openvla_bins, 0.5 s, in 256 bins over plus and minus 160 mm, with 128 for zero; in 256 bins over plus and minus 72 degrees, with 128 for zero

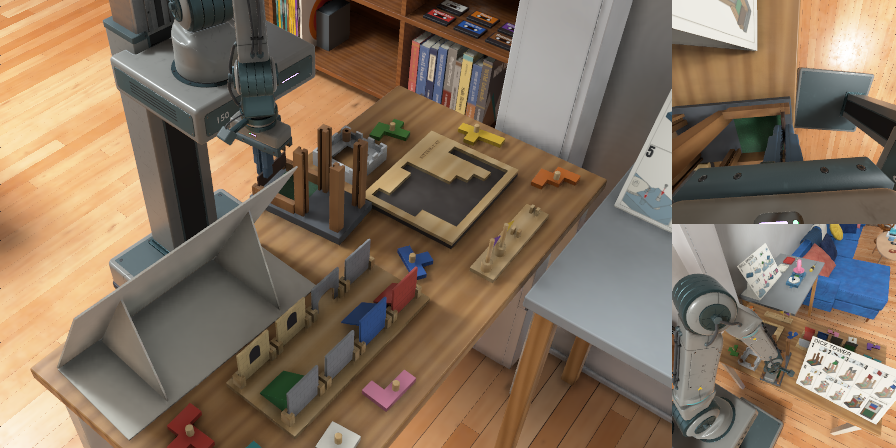R -141 -108 1531, 0 69 73, -84 -39 38, 4. Base. Camera 1079, 1 -71 -71

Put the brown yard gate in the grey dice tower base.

129 134 136 125 127 129 0 128 128 128
